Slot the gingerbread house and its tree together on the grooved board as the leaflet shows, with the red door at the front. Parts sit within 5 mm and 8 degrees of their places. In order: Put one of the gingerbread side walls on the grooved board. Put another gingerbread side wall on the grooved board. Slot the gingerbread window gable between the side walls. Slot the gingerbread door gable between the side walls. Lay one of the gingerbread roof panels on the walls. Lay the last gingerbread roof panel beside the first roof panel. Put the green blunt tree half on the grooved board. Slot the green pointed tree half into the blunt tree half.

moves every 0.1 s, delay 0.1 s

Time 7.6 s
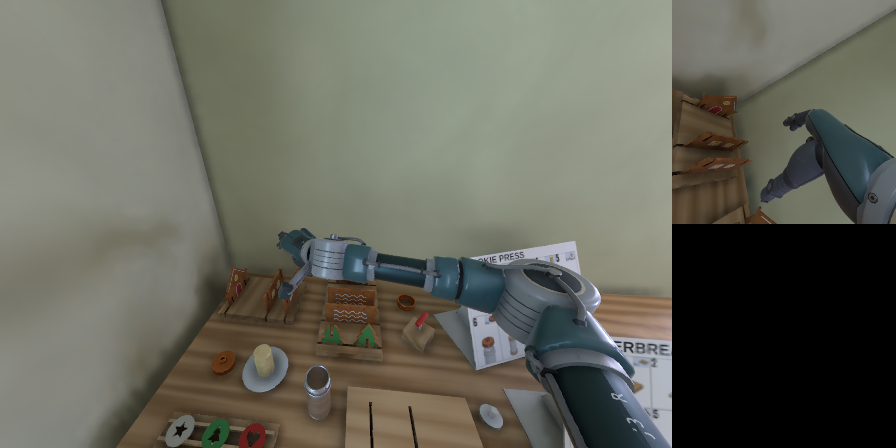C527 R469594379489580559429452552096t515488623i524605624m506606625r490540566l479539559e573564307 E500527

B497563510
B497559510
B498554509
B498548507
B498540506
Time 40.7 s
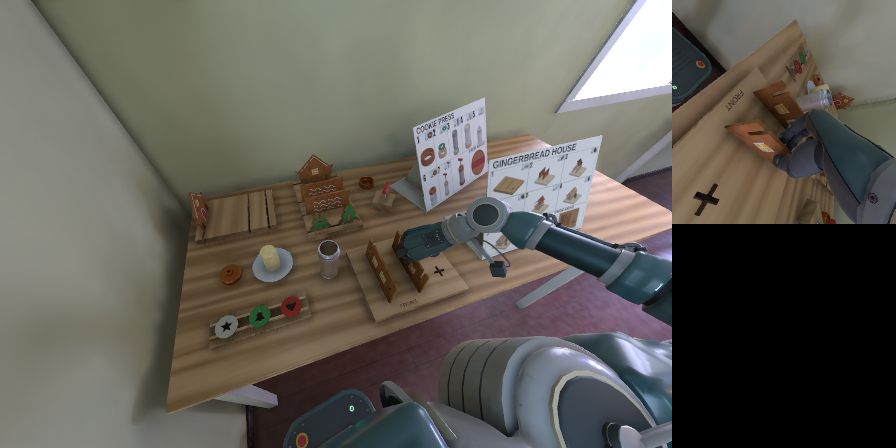C549 R547632332494593536404505472007t515534625i522556624m504557624r490540566l479539559e616567259 E474549

R499488499i501507501m502507501e500504496
R499477501500501500500i501503500e500504496
R497468510500504500500m501501500e500500503
R495465521500509500500e499498512
R492471536501517501500e497496522
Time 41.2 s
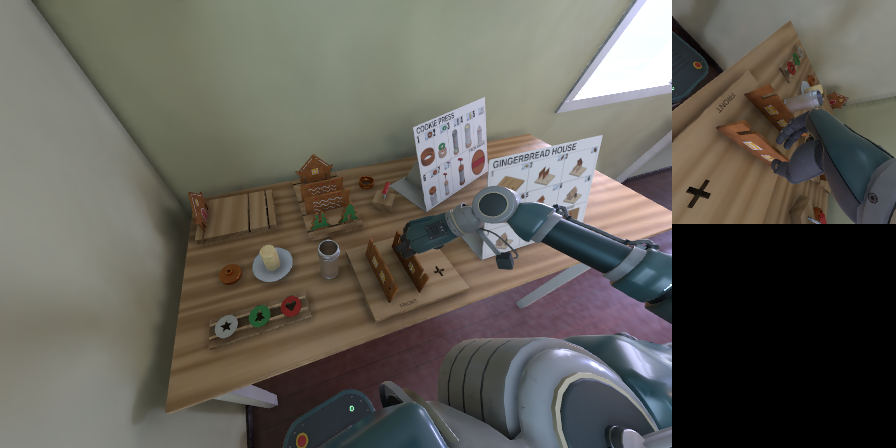C549 R547623334495593536403505475024t515527625i523565625m506566625r490540566l479539559e616568259 E474549

R490480547501523501500
R489486550501526501500
R490489548501527501500
R490490546502527501500
R490490544502527501500
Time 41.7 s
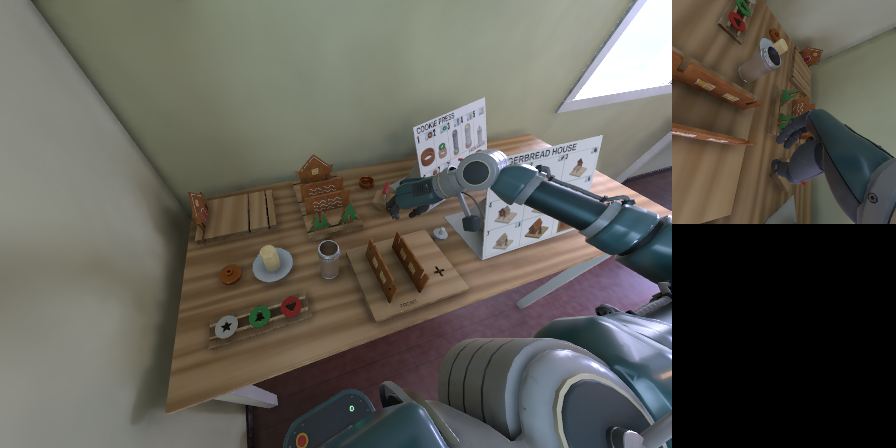C549 R543612357508593536401503515024t515527625i524566625m506566625r490540566l479539559e613563275 E474549

R491490544502527501500
R491490545502527501500
R491490547502527501500
R490490548502526500500
R491491545502523500500
